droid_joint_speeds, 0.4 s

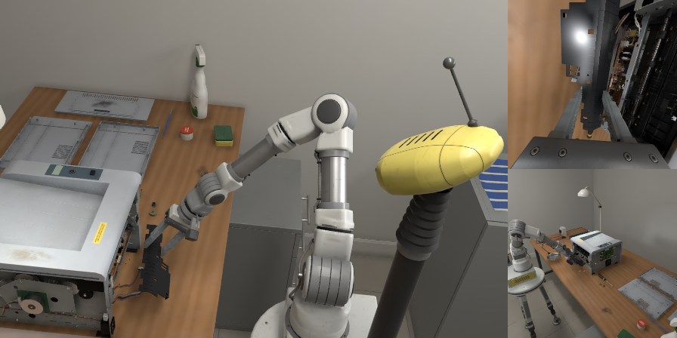R joints -86 -41 -112 131 -73 12 112, 435 -196 118, 57 8 -82, 81 9 58, 39. Torso joints 217. Camera 206 837 1180, 0 -80 -60, -99 -6 8

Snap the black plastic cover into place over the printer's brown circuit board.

[-0.47, 0.49, -0.89, 0.18, 0.26, -1.19, -0.19, 0.64, 0.001]
